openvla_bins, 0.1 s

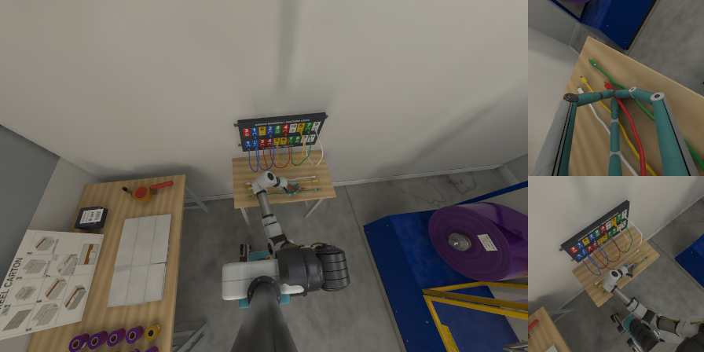R 223 83 1210, 72 23 65, -68 40 62, 5, tips 0 -12 200, 7 0 196, -7 1 196. Base. Camera 1137, 0 -45 -89

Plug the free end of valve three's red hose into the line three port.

128 128 128 128 128 128 11 128 128 128 128 128 128 128 128 128 128 128 128
